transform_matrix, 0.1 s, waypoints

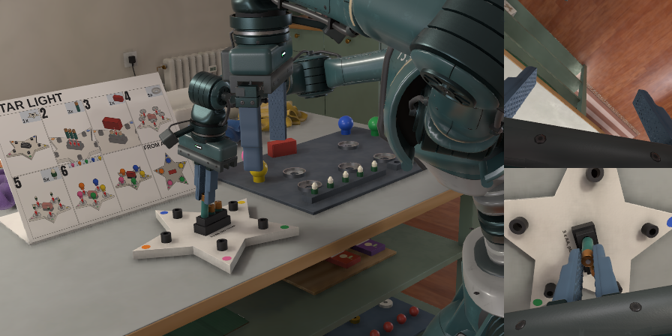R 500 -87 97, 14 -6 -99, 89 -43 15, 13. L 269 318 329, 0 0 -100, 0 100 0, 110. Base. Camera 71 1070 562, 26 -91 -32, -96 -26 -5
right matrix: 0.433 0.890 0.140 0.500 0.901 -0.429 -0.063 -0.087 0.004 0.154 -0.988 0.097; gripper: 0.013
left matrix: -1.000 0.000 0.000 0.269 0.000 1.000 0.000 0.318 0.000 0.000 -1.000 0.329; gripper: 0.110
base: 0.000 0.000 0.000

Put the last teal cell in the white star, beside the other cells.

right matrix: 0.433 0.891 0.137 0.499 0.902 -0.428 -0.061 -0.086 0.004 0.150 -0.989 0.096; gripper: 0.000
